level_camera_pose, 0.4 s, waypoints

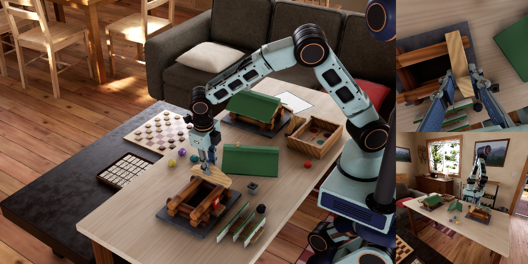R 13 960 1251, 9 99 15, 55 -17 82, 27. Base. Camera 1093, -1 55 84, 100 3 0
R503740563509599515555483582027 B500500500

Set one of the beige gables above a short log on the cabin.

R503742563508598515554483583018
